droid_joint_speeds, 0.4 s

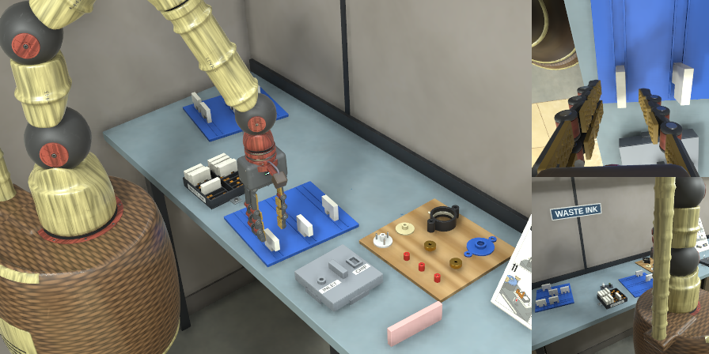R joints 42 1 41 114 1 23 -115, 324 -260 83, 1 0 -100, 95 -30 1, 44. Torso joints 250. Base. Camera -620 -1279 1171, 56 60 -57, 68 -73 -9

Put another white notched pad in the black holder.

[-0.01, 0.00, 0.00, 0.00, 0.00, 0.00, 0.01, 0.67, 0.000, 0.000, 0.000, 0.000]
